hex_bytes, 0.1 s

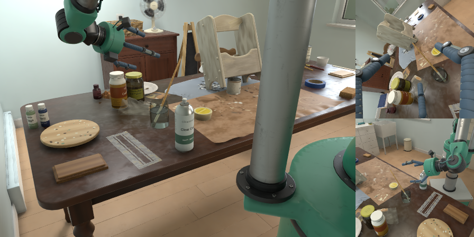R -119 223 1055, 65 41 65, 71 0 -71, 128. Camera 540, 0 42 91, 100 1 0

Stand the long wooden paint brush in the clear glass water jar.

done
